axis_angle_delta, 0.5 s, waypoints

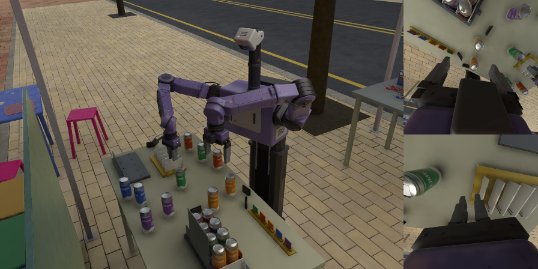R 423 -248 120, 0 0 -100, 0 -100 0, 20. L 503 140 331, 0 0 -100, 0 -100 0, 94. Base. Camera 1323 878 1057, -62 -62 -49, -68 73 -6

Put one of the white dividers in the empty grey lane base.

right position: -1.4 -3.5 -2.2; rotation: -0.02 0.01 -1.00 20.3
left position: 0.0 0.0 0.0
base: 0.0 0.0 0.0
